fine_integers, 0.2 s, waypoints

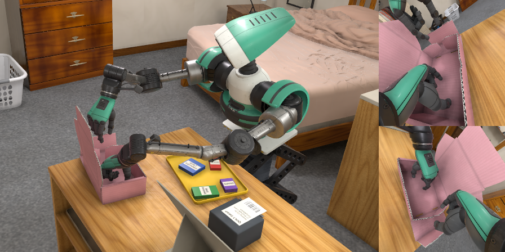R 668 -76 934, -8 -9 -99, 84 52 -12, 23, tips 15 21 124, 15 74 126, 7 44 74, -10 40 66, -21 39 59. L 696 71 837, -2 -1 -100, -30 96 0, 36, tips 15 -11 124, 15 -82 125, 6 -43 74, -10 -40 66, -22 -40 59. Base. Camera 1216 1119 1717, -53 -69 -49, -82 57 7
66838,-7648,93351,-15110,-27168,1836,2329,1480,2073,12419,1483,7431,12552,653,4374,7436,-984,4030,6633,-2141,3933,5931,69642,7123,83701,4670,-30851,123,3645,1469,-1105,12420,1484,-8170,12520,641,-4332,7397,-984,-4023,6587,-2154,-3950,5924,0,0,0

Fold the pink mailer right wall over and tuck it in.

67194,-7844,92982,-16794,-26221,1559,2685,1471,1699,12417,1474,7676,12550,650,4375,7396,-985,4033,6648,-2120,3937,5859,69678,7282,81729,4632,-30749,158,3677,1553,-1200,12438,1527,-8418,12531,642,-4335,7386,-985,-4024,6576,-2124,-3954,5884,15,0,0
